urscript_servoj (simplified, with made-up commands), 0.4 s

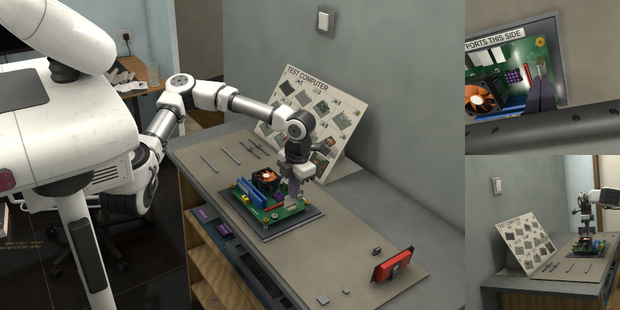R joints -48 106 88 112 74 86 -64, 689 -71 100, 0 1 -100, 2 -100 -1, 0. Torso joints 597. Base. Camera 84 -765 827, 42 72 -55, 86 -50 0
servoj([-0.8416, 1.8567, 1.5338, 1.9495, 1.2954, 1.5044, -1.1196])
rq_move(254)
set_torso([0.597])
set_base([0.000, 0.000, 0.0000])

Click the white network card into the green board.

servoj([-0.8459, 1.8417, 1.5482, 1.9604, 1.3124, 1.4859, -1.1230])
rq_move(255)
set_base([0.000, 0.000, -0.0002])
